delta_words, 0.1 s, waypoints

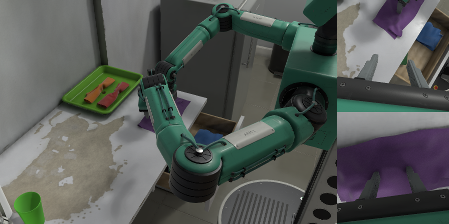R -2 928 1174, 1 100 1, 48 -1 88, 54. L -33 749 927, 2 88 47, 100 -1 -2, 60. Base. Camera 1692, 0 62 78, 100 -1 0

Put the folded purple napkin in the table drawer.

R down 1 tipaway 0 close 2 L up 3 away 2 tipaway 3 cw 3 tipright 1 B500500500
